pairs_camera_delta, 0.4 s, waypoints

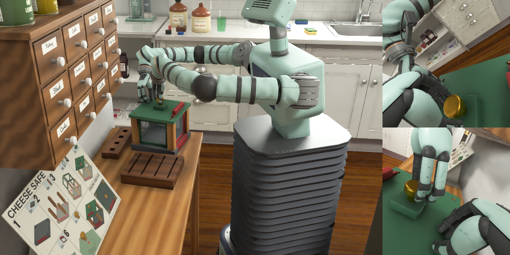R -184 -121 1694, 29 92 27, -49 39 -78, 14, tips 12 26 105, 18 52 105, 4 52 105. L -134 -120 1622, 0 89 45, 34 42 -84, 35, tips 11 -16 105, 17 -64 106, 3 -62 105. Base. Camera 1583, 0 -89 -45

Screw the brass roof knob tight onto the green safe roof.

R: position x=+1 y=+5 z=+4 rotation rx=+0.3 ry=+0.2 rz=-0.6 grip=+2 thumb thumb_x=+0 thumb_y=+0 thumb_z=-1 index index_x=+0 index_y=+0 index_z=+0 middle middle_x=+0 middle_y=+6 middle_z=+3 | L: position x=+0 y=+0 z=+0 rotation rx=+0.4 ry=-10.9 rz=-5.8 grip=+2 thumb thumb_x=+0 thumb_y=+1 thumb_z=+0 index index_x=+0 index_y=+0 index_z=+0 middle middle_x=+0 middle_y=-1 middle_z=+0 | base forward=+0 left=-1 turn_left=+0.0
